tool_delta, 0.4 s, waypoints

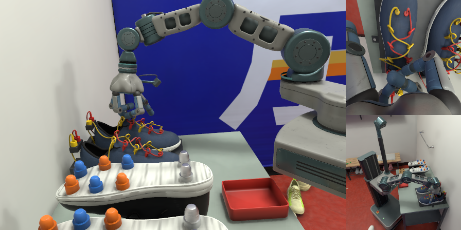R -177 312 817, -13 97 -18, -58 -22 -78, 84, tips 0 -126 136, 8 0 130, 0 -24 99, -7 0 130. Base. Camera 433, -2 34 94, 100 7 0

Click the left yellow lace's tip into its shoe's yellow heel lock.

R500499495500500500501t500500500i492500493m500500500r507500493 B500500500
